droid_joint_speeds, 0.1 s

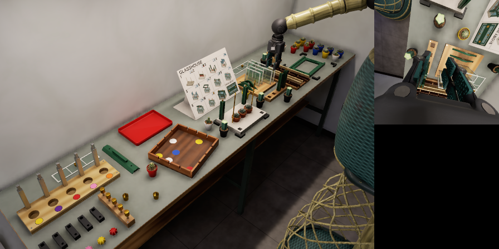R joints 118 55 47 103 -78 -68 -49, 733 -367 233, 0 1 -100, 100 -1 0, 38. Torso joints 808. Base. Camera -72 1218 1134, 54 -57 -62, -73 -68 0

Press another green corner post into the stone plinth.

[0.12, 0.33, -0.15, -0.02, -0.08, -0.05, -0.32, 0.66, -0.008, 0.000, 0.000, 0.00]
